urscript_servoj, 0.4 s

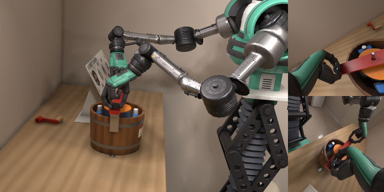R joints 57 28 -52 66 91 -89 -79, 506 -123 213, 0 -1 -100, -29 96 -1, 27, tips 14 26 124, 24 69 125, 6 67 125, -10 40 66, -22 39 60. L joints 40 33 -51 106 18 -88 63, 505 122 210, 0 0 -100, -97 -23 0, 25, tips 16 -26 124, 23 -66 126, 7 -67 125, -10 -40 65, -21 -39 58. Torso joints 443. Base. Camera 397 1422 645, 1 -96 -29, -100 -3 8
servoj([0.9902, 0.4943, -0.9022, 1.1540, 1.5867, -1.5498, -1.3842]) # right
rq_move(182) # right
set_thumb([0.014, 0.026, 0.124]) # right
set_index([0.024, 0.069, 0.125]) # right
set_middle([0.006, 0.067, 0.125]) # right
set_ring([-0.010, 0.040, 0.066]) # right
set_little([-0.022, 0.039, 0.060]) # right
servoj([0.6941, 0.5703, -0.8955, 1.8477, 0.3170, -1.5388, 1.1010]) # left
rq_move(189) # left
set_thumb([0.016, -0.026, 0.124]) # left
set_index([0.023, -0.066, 0.126]) # left
set_middle([0.007, -0.067, 0.125]) # left
set_ring([-0.010, -0.040, 0.065]) # left
set_little([-0.021, -0.039, 0.058]) # left
set_torso([0.443])
set_base([0.000, 0.000, 0.0000])

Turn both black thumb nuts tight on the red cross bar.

servoj([0.7689, 0.7310, -0.8458, 1.6591, 1.2079, -1.1098, -0.3291]) # right
rq_move(230) # right
set_thumb([0.016, 0.040, 0.121]) # right
set_index([0.023, 0.060, 0.123]) # right
set_middle([0.006, 0.061, 0.123]) # right
set_ring([-0.010, 0.040, 0.062]) # right
set_little([-0.020, 0.040, 0.056]) # right
servoj([0.7535, 0.7706, -0.8943, 1.7690, 0.9684, -1.0621, 0.1070]) # left
rq_move(232) # left
set_thumb([0.016, -0.041, 0.120]) # left
set_index([0.023, -0.057, 0.123]) # left
set_middle([0.006, -0.061, 0.123]) # left
set_ring([-0.010, -0.040, 0.061]) # left
set_little([-0.020, -0.039, 0.055]) # left
set_base([0.000, 0.000, 0.0001])
